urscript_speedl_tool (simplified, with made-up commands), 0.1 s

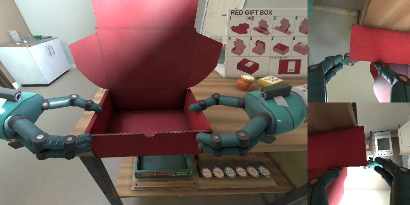R 92 175 171, -94 33 6, -8 -2 -100, 75, tips 0 -46 145, 12 45 146, -12 46 147. L -122 171 165, 94 33 12, -13 3 99, 74, tips 0 46 146, 12 -46 146, -12 -46 146. Base. Head -4 37. Camera 259, 0 60 80, 100 0 0

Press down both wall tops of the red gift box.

right: speedl(in_tool([-0.097, 0.004, 0.002, -0.02, 0.54, -0.07]), a=5)
right: rq_move(98)
right: set_thumb([0.000, -0.009, 0.005])
right: set_index([0.000, 0.000, 0.000])
right: set_middle([0.000, 0.000, 0.000])
left: speedl(in_tool([-0.106, -0.020, 0.027, -0.06, 0.50, 0.04]), a=5)
left: rq_move(94)
left: set_thumb([0.000, 0.000, 0.000])
left: set_index([0.000, 0.000, 0.000])
left: set_middle([0.000, 0.000, 0.000])
set_base([0.000, 0.000, 0.00])
set_head([0.00, 0.00])
